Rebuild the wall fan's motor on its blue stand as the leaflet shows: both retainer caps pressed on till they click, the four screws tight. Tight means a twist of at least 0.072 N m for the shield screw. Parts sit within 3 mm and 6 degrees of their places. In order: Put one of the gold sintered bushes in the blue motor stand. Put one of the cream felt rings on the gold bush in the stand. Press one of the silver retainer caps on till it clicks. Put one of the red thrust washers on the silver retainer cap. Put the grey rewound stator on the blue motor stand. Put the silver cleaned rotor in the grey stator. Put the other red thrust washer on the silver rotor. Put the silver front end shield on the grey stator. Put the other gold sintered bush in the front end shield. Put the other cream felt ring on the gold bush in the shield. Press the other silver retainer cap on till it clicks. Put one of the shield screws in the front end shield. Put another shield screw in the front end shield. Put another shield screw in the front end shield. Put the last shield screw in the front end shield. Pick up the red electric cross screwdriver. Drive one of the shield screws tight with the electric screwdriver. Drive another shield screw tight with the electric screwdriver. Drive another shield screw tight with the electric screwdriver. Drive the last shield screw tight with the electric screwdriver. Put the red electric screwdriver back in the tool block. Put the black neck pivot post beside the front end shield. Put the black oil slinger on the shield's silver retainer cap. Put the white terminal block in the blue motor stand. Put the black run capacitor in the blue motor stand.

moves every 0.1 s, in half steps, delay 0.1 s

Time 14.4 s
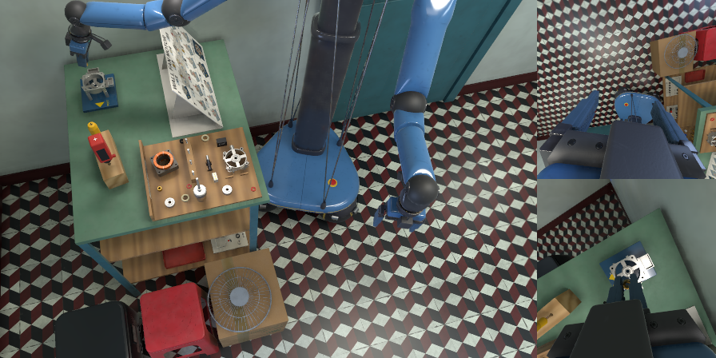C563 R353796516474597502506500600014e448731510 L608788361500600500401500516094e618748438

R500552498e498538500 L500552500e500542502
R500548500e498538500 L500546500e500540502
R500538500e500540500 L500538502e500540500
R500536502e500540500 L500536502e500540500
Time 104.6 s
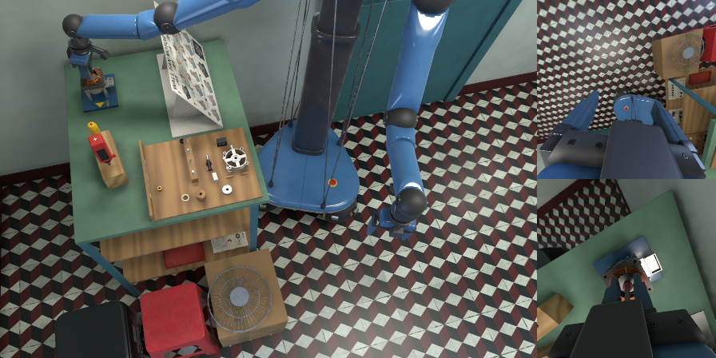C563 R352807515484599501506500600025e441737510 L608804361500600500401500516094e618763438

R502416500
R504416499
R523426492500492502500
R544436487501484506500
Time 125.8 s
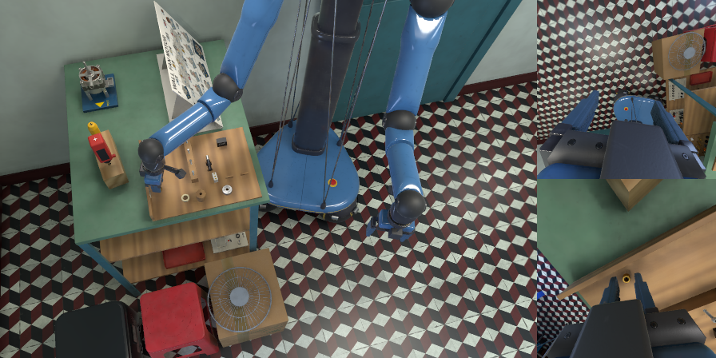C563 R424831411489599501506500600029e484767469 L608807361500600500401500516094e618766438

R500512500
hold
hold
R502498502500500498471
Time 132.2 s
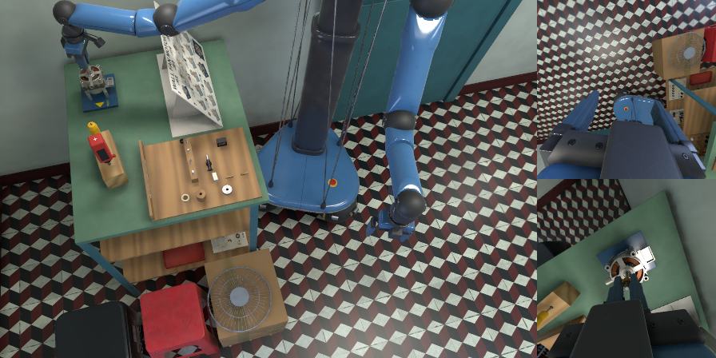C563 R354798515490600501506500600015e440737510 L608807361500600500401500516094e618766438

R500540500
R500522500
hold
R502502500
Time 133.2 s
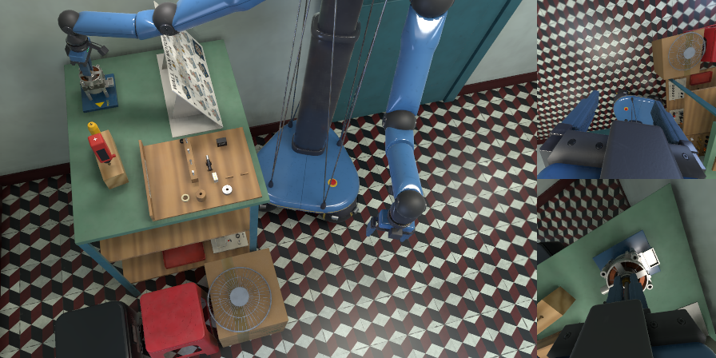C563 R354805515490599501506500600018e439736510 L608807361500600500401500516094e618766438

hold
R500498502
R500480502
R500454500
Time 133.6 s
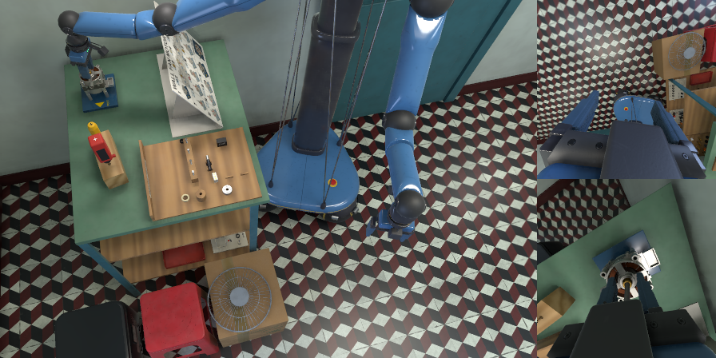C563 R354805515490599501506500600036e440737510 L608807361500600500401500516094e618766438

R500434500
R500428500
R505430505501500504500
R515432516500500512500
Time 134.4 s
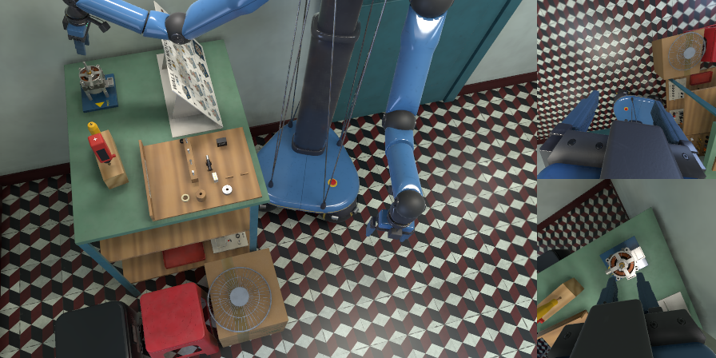C563 R361775519474596502506500600036e451752511 L608807361500600500401500516094e618766438

R570448460499500520500
R570476436499500516500
R566500422496500511500
R559516415493498509500
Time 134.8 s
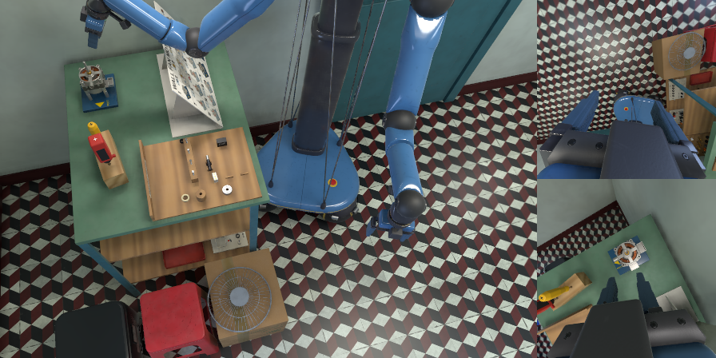C563 R374765511461592502506501600036e460761508 L608807361500600500401500516094e618766438

R554526412493498505500
R552532410492500501500
R552536412494500499500
R550540413493498497500
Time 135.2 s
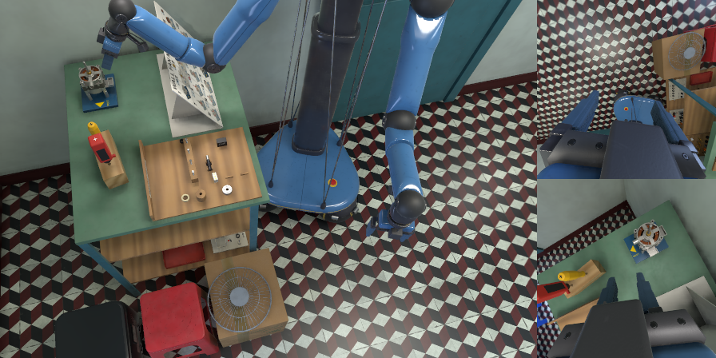C563 R387770492456590497505506600036e473769500 L608807361500600500401500516094e618766438

R548542411493498495500
R548544413493498493500
R549544415494498491500
R551546415496498488500
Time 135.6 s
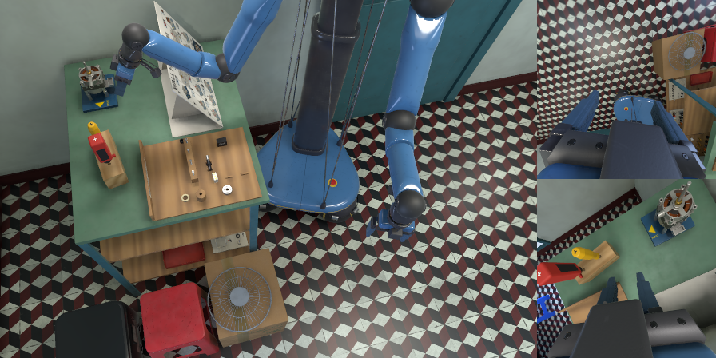C563 R399781470460591492504511599036e485775494 L608807361500600500401500516094e618766438

R551546414498500486500
R553546416498500486500
R553544418498498486500
R556544420500498486500
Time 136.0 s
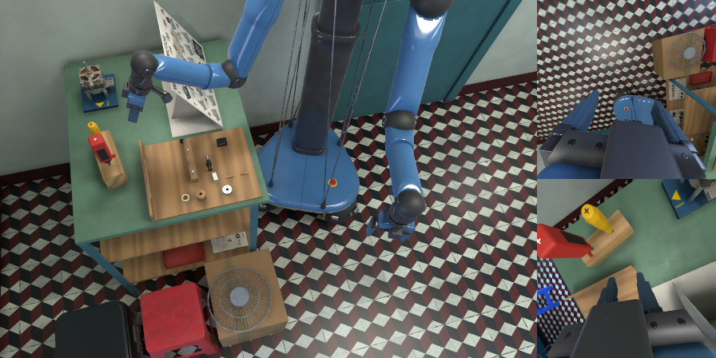C563 R409790453468594491505511599036e489775490 L608807361500600500401500516094e618766438

R556544420502500488500
R558544421504500487500
R558546423504498487500
R559548425504498487500
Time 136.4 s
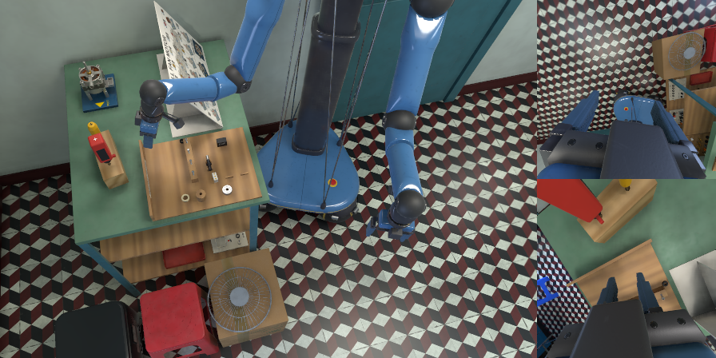C563 R423801433479597493506508599036e493775483 L608807361500600500401500516094e618766438

R559548427506500489500
R559550427507500491500
R557552430505500493500
R556554432503500493500
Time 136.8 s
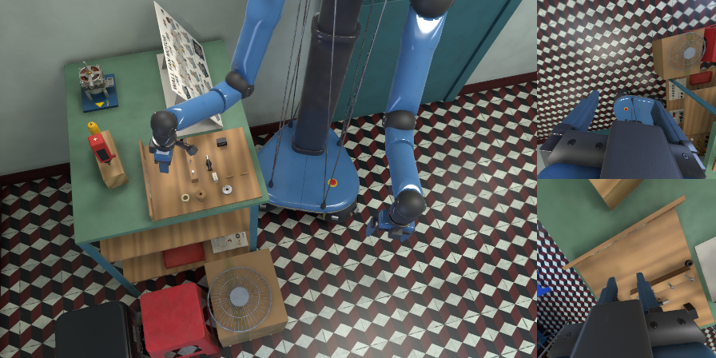C563 R436812417486599498506503600036e494774476 L608807361500600500401500516094e618766438

R552552435503500495500
R540540449502500498500
R527528467500500498500
R512514486
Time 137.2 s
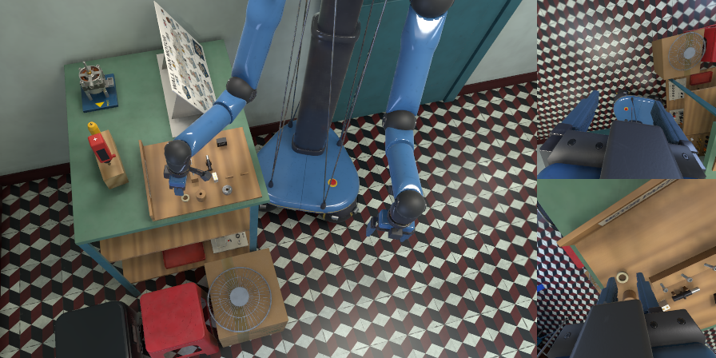C563 R446823404489599501506500600036e496772471 L608807361500600500401500516094e618766438

hold
hold
hold
R500500500
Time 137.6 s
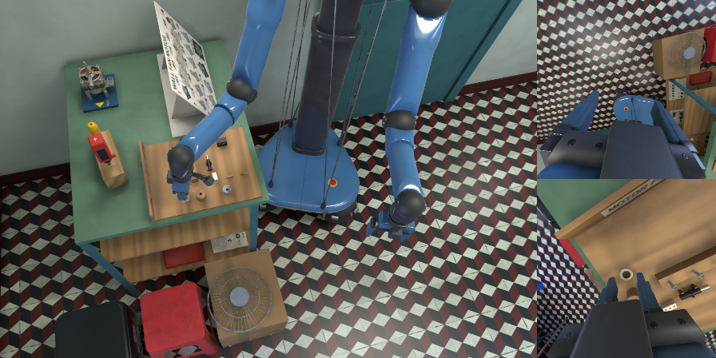C563 R447824403490599500506500600036e496772470 L608807361500600500401500516094e618766438

hold
hold
hold
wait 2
R500528498
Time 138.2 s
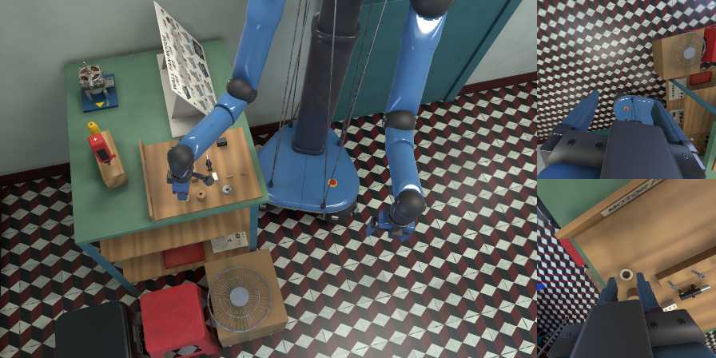C563 R447824403490599500506500600036e496772470 L608807361500600500401500516094e618766438

R500556498
R500548500
R498526500
R500510500
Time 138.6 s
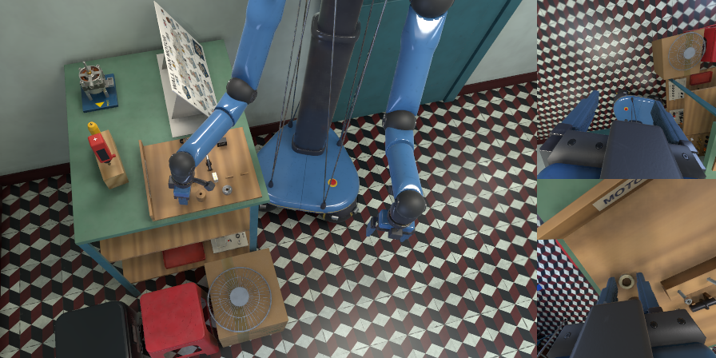C563 R447834403490599500506500600036e496772470 L608807361500600500401500516094e618766438

hold
R500500502
R500500500500500500497
R500500500502500500496
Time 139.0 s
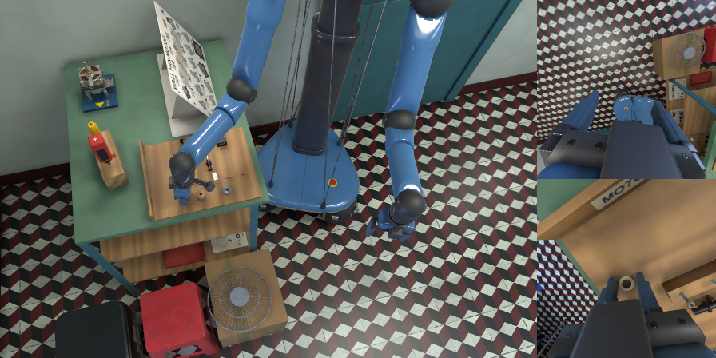C563 R447834403490599500506500600036e496772470 L608807361500600500401500516094e618766438

hold
R500500500500500500497
hold
R500498502500500500497
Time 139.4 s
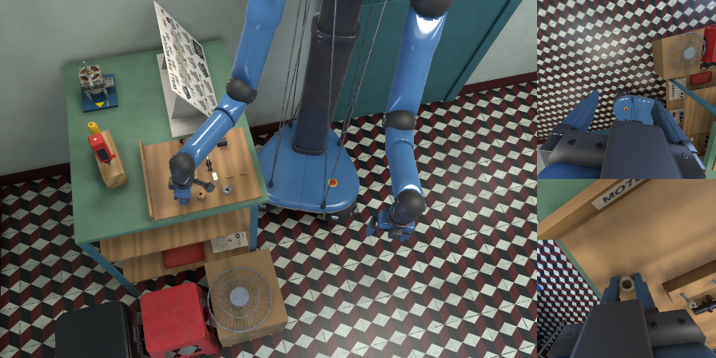C563 R447834403490599501506500600029e495771470 L608807361500600500401500516094e618766438

hold
hold
R500500500
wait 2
R500486500
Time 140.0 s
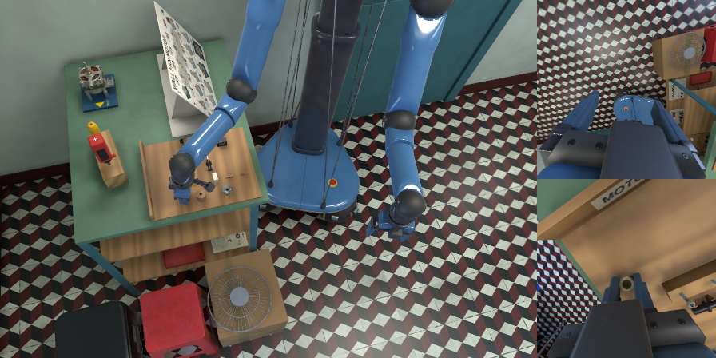C563 R447834403490599501506500600027e495771470 L608807361500600500401500516094e618766438

R496470501
R476450500
R452434502
R438424502
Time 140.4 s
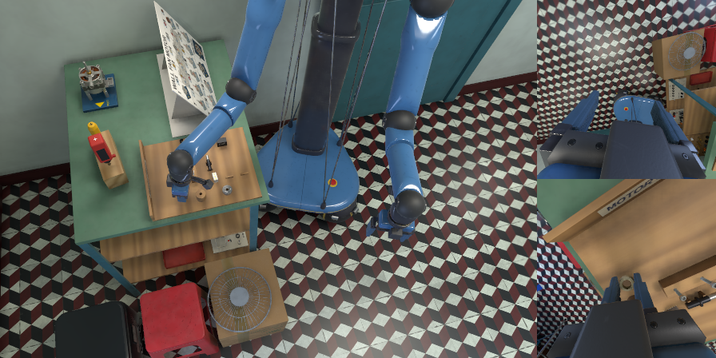C563 R445828403490599501506500600027e494771469 L608807361500600500401500516094e618766438

R434420505500500500500
R432418505
R432418505
R432418507
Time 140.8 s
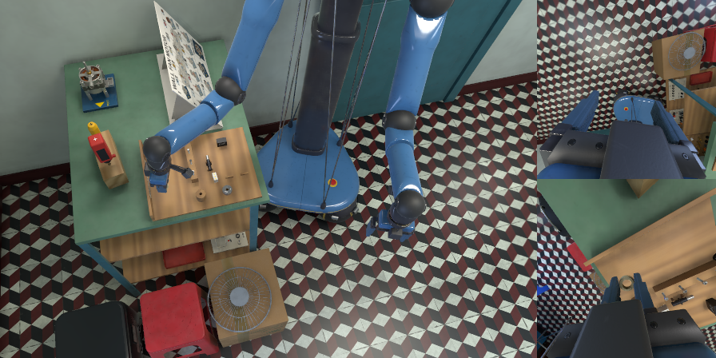C563 R428808404490599501506500600027e483764464 L608807361500600500401500516094e618766438

R431420512
R429422514
R428424516
R425428523
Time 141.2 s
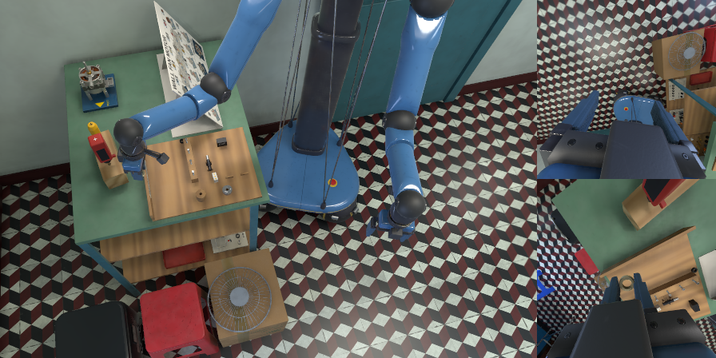C563 R413791406490599501506500600027e471754460 L608807361500600500401500516094e618766438

R424432529
R423438539
R425448549
R427460561
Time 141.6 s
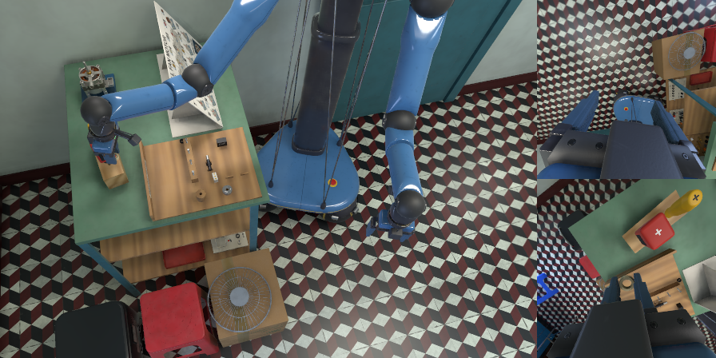C563 R396776414490599501506500600027e459744460 L608807361500600500401500516094e618766438

R431472572
R437484582
R442494589
R450502591
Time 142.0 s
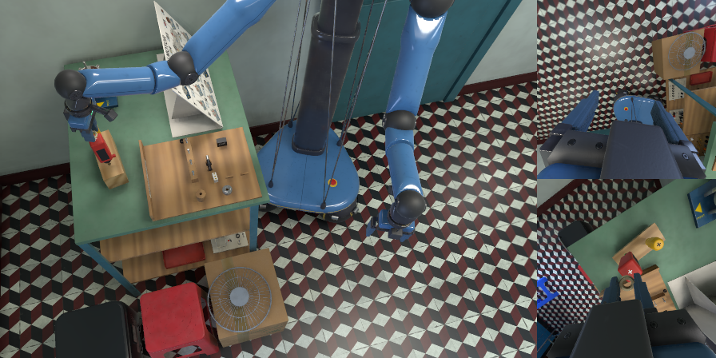C563 R381771430490599501506500600027e451741468 L608807361500600500401500516094e618766438

R455508595
R460512598
R464514597
R467518597
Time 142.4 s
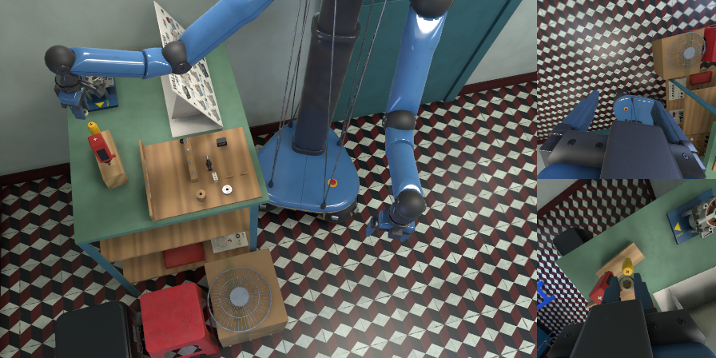C563 R372773449490599501506500600027e448742477 L608807361500600500401500516094e618766438

R468520599
R470520600
R472520600
R474520600
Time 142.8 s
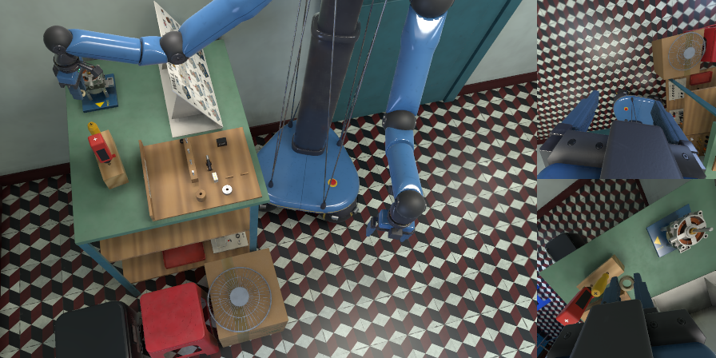C563 R364778473490599501506500600027e445743491 L608807361500600500401500516094e618766438

R474520600
R474522600
R476522599
R478520599
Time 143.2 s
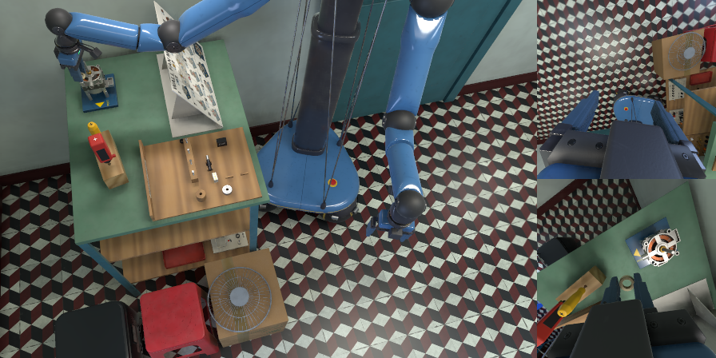C563 R358783495490599501506500600027e442741502 L608807361500600500401500516094e618766438

R479518593
R484514572
R489508544
R495504521
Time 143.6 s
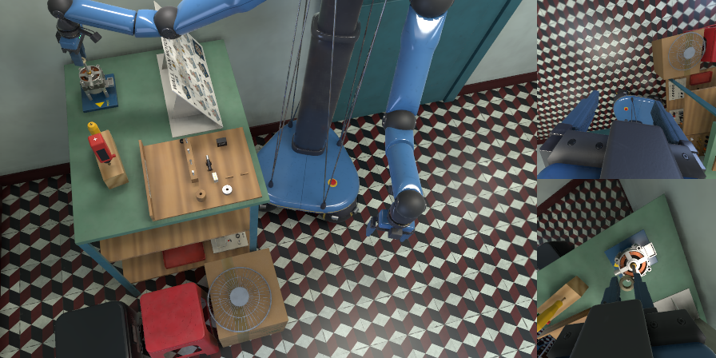C563 R354787513490599501506500600027e440737509 L608807361500600500401500516094e618766438

hold
hold
hold
hold
